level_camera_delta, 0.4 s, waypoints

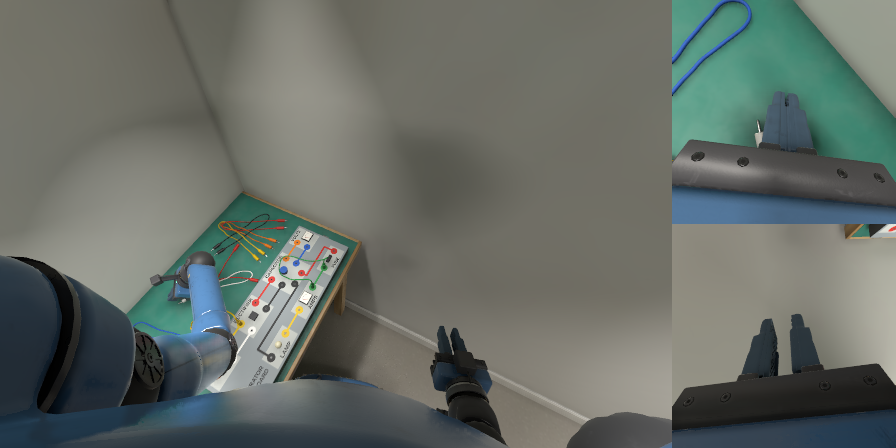R 253 645 144, 14 49 86, -99 0 16, 18. L -544 882 320, -66 73 -18, -26 0 97, 2. Base. Camera 900, 0 82 57, 100 0 0

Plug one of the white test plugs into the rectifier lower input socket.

R500500500 L493499506500500500498 B500500500
